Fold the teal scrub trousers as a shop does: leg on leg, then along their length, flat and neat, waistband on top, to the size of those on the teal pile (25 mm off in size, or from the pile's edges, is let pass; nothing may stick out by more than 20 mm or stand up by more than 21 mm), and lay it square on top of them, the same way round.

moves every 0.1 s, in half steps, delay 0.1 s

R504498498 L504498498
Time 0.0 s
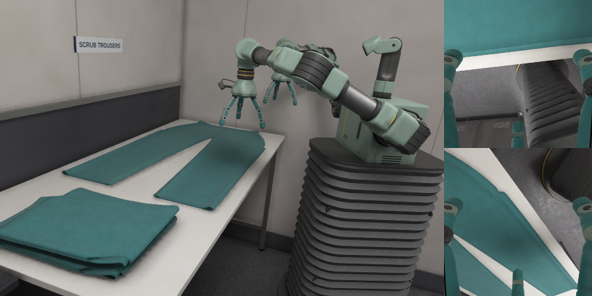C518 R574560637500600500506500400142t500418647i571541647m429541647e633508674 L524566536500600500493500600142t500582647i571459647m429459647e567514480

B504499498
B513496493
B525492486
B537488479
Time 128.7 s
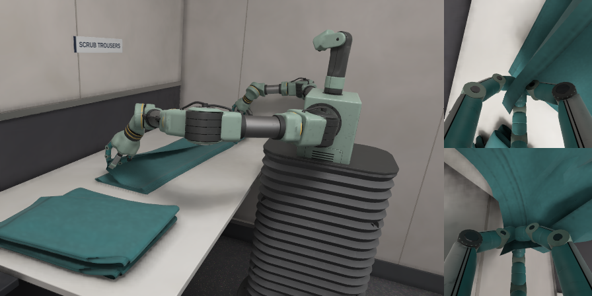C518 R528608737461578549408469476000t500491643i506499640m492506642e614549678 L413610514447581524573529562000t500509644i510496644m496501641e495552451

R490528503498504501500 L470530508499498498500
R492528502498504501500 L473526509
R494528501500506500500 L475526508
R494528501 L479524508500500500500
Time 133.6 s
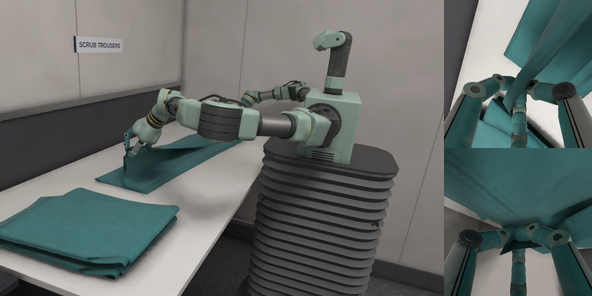C518 R524619738464579550407469481000t500491643i506499640m492506642e606552678 L430596508444579525571531563000t500509644i510496644m496501641e503544436

L443558520498500496500
L446556518
L451550518498500496500
L458546514
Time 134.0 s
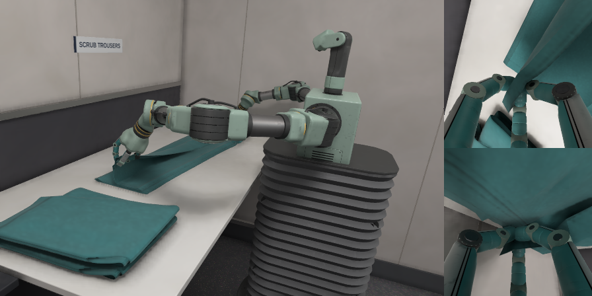C518 R524619738464579550407469481000t500491643i506499640m492506642e606552678 L420606511446581524572530563000t500509644i510496644m496501641e498549445

L464542513
L469540513500500500500
L470536513
L475532513499500498500
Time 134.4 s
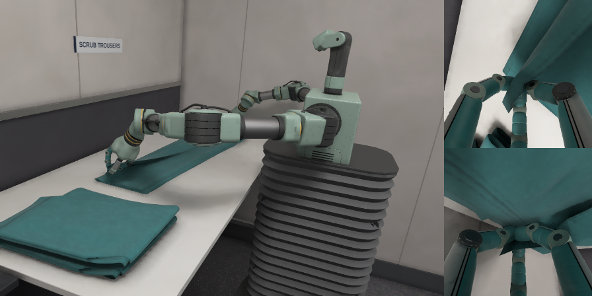C518 R524619738464579550407469481000t500491643i506499640m492506642e606552678 L413615514447581524573529562000t500509644i510496644m496501641e494554452

L479528511
L487518506
hold
hold
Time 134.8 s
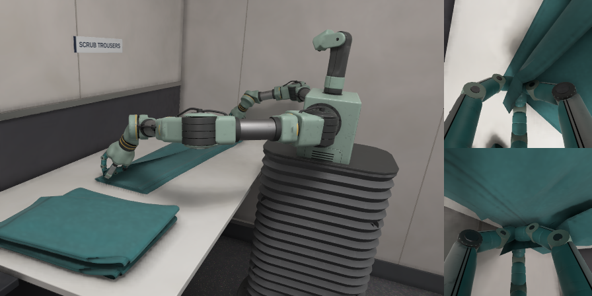C518 R524619738464579550407469481000t500491643i506499640m492506642e606552678 L410619516448582523573529562000t500509644i510496644m496501641e493557456

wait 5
Lt500477484i467518472m526512478
R502494499 L502496499t500480486i470516476m522510482
Rt500521486i474490479m528483476 Lt500481488i472515478m521509484
Rt500519488i477491483m525484479 Lt500486492i478511485m515506490
R500494500t500517489i479492484m524485481 L502496499t500498499i492503496m501498500
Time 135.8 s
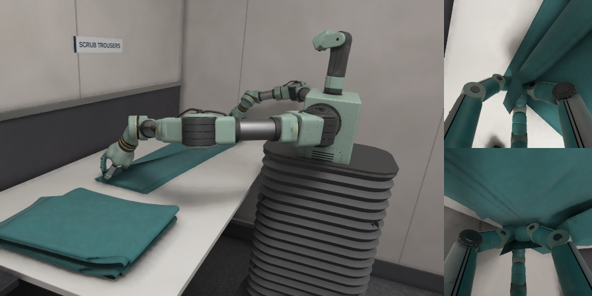C518 R524619738464579550407469481001t500491643i506499640m492506643e606552678 L410619516448582523573529562001t500510644i510496645m496501641e493557456

Rt500512493i485495491m518489488 L500494500t500506502i503497501m491492505
R499492498t500501500i499503501m504497498 Lt500509503i506495502m487490506
Rt500492503i510509505m493503503 L500494500t500510502i508495502m486489506
R499492498t500488504i513511506m490505504 L500494500t500506501m492494502
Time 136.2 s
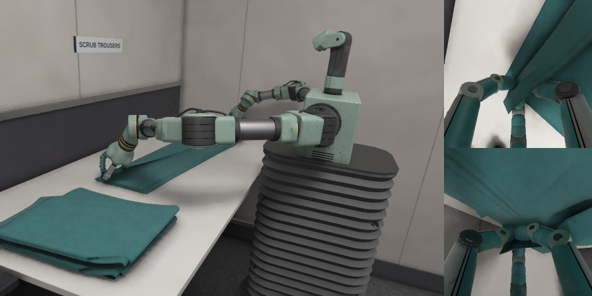C518 R524618739464579550407469482004t500488644i508500642m491507644e606552678 L409619516448582523573529562018t500518647i515492646m485492646e493556457

R499492498i514513506m488504504 L499494498t500503500i504498500
R497492499t500494501i508508503m492503502 L497494499t500503500i503498500m498499500
R497492499t500497500i504504501m496502500 L497494499m498499500
R496492497t500498499 L496494500t500503500i502499500m498499500
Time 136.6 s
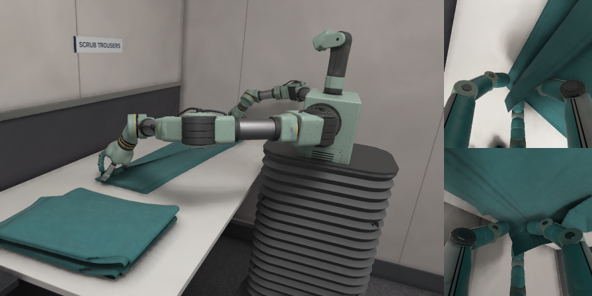C518 R524618739464579550407469482029t500478647i520512647m480511647e606552678 L409618516448582523573529562028t500522647i519489647m481489647e493556457

R493492499t500498500i500500499 L494494501m498499500
R487490500t500498500i501500499m499501500 L488492504i502499500m498499500
R477490503 L480492505t500501500
R470490504m499501500 L472492507t500501500
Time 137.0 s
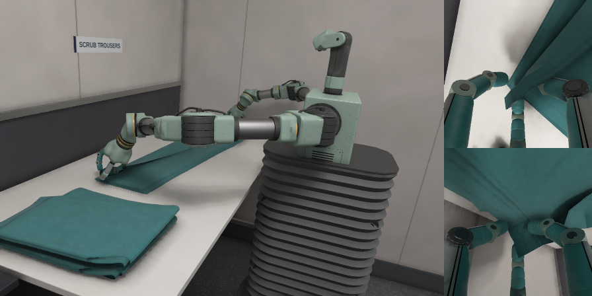C518 R522617740464579550407469481032t500476647i521512646m479512647e603551678 L406617517448582523573529562032t500524647i521488647m479488647e492556460

R468490503t500499500 L469492509
R470488502 L471490510
R473486500 L476486510
R479480497i500501500 L480482505
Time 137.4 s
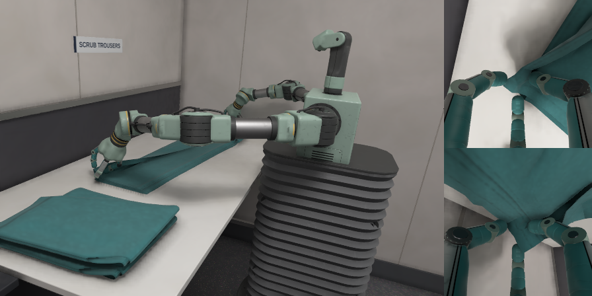C518 R516616740464579550407469482033t500475647i522512646m479513647e597552677 L401616519448582523573529562033t500525647i521488647m479488647e490557466

R481476494 L484478504
R484470490 L486472503
R486466489i500501501 L488466504
R487466488 L490466503
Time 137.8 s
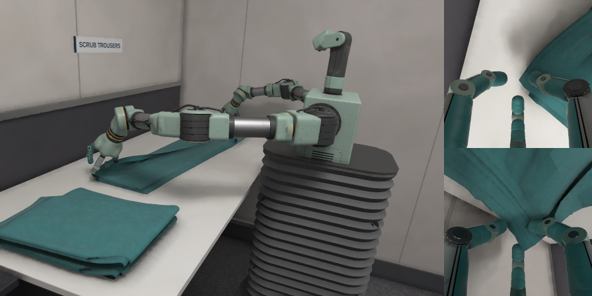C518 R513612740464579550407469482034t500475647i522513647m479513647e594550676 L398612520448582523573529562033t500525647i521488647m479488647e490556470

R491474491 L494476501
hold
Ri500500499 L502496499
hold
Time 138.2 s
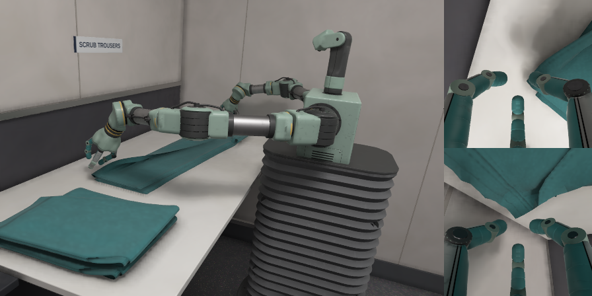C518 R511609739464579550407469482034t500475647i522513646m479513647e594549676 L397610521448582523573529562033t500525647i521488647m479488647e489555472

hold
hold
hold
R502496495 L504496496
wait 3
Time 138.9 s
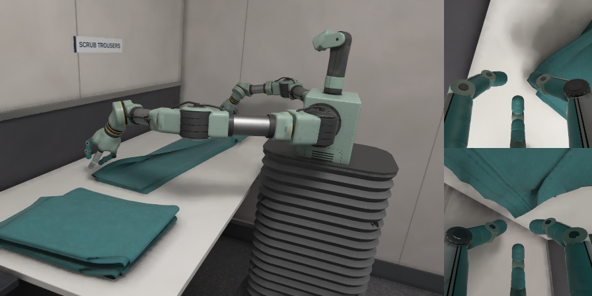C518 R511609739464579550407469482034t500475647i522513646m479513647e594549676 L397609520448582523573529562033t500525647i521488647m479488647e489555471

R512494492499496498500m499500500 L520484499
R519494488496492496500t500499500i501500500 L538472501e508474467
R526492485495490494500e515492504 L554462504e512464456
R527490482495490494500t500499500m499501500e513490503 L559462506e511464459
R525490483495490494500t500499500e514492502 L559470511
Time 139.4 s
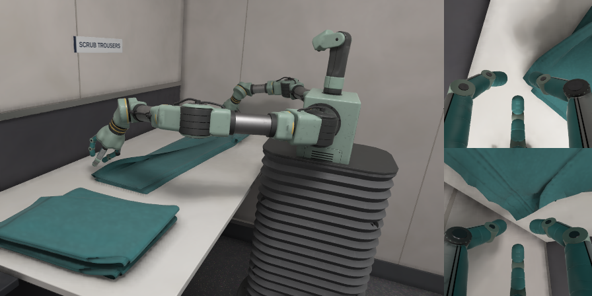C518 R514609737464581547407471478035t500474647i523513646m478513647e597547676 L403605521447582523573529562033t500525647i521488647m479488647e491550464

R523494484495490494500t500499500i501501500m499501500e512492501 L558480513
R522494487495490494500e512496501 L559488520501504497500
R522494487495490494500t500499500m499501500 L561492528498508496500
R524492486495490494500 L565496537497512495500
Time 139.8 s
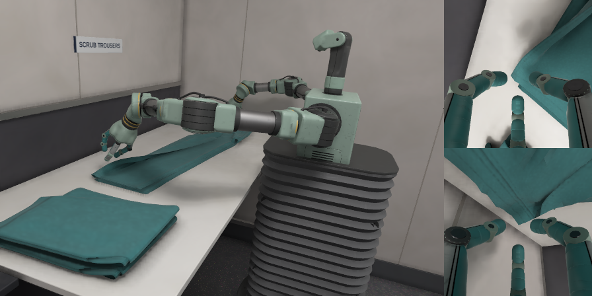C518 R518608735465584542407474474038t500473647i523514646m477514647e601546677 L413602524448582524573529562033t500525647i521488647m479488647e493546459

R523492484495490494500t500499500i501500500m499500500 L569498548497514495500
R522494487495490494500t500499500 L572498555498514496500
R521494487495490494500t500499500i501501500m499500500 L577500564498514496500
R521494487495490494500t500499500 L581500571498512496500
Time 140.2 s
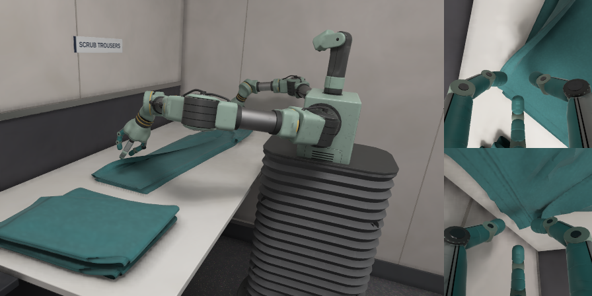C518 R522608733465586537408476469039t500472647i524514646m476514647e604546677 L425602533452583526579528555033t500525647i521488647m479488647e493544459

R521494487495490494500t500499500i501501500m499501500 L584500579497512495500e491478545
R521494487495490494500 L586500587497512495500e489480555
R521494487495490494500t500499500i501500500m499501500 L588500590496512497500e489480564
R519494488495490494500t500499500i501500500 L590502594496512497500
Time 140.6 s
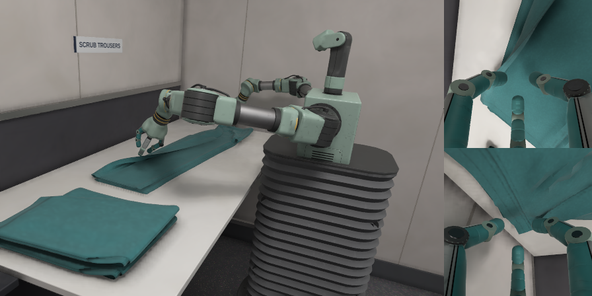C518 R525607731467589532409479464042t500471647i525515646m475514647e606545678 L439602547456585528583527549033t500525647i521488647m479488647e491540467

R519496488495490494500t500499500m499501500 L589500597496512497500
R518494491494490492500t500499500 L589500601497512495500
R520496490494490492500t500499500i501501500m499500500 L590502603497514495500
R517494489495490494500 L590502605498514496500
